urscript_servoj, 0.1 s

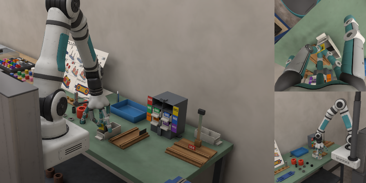R joints -23 15 135 -16 32 35, 409 111 78, 4 -14 -99, 100 4 4, 2, tips 0 -7 146, 94 -30 143, 6 8 147, -7 7 147, -93 -30 143. Torso joints 710. Base. Camera -561 -976 852, 69 62 -38, 68 -73 4
servoj([-0.4044, 0.2669, 2.3482, -0.2758, 0.5587, 0.6061])
rq_move(252)
set_thumb([0.000, -0.007, 0.146])
set_index([0.094, -0.030, 0.143])
set_middle([0.006, 0.008, 0.147])
set_ring([-0.007, 0.007, 0.147])
set_little([-0.093, -0.030, 0.143])
set_torso([0.710])
set_base([0.000, 0.000, 0.0000])

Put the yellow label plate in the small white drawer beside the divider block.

servoj([-0.4136, 0.2714, 2.3479, -0.2652, 0.5547, 0.6061])
rq_move(255)
set_thumb([0.000, -0.003, 0.143])
set_middle([0.002, 0.003, 0.144])
set_ring([-0.002, 0.003, 0.144])
set_little([-0.094, -0.031, 0.143])
set_base([0.000, 0.000, 0.0001])
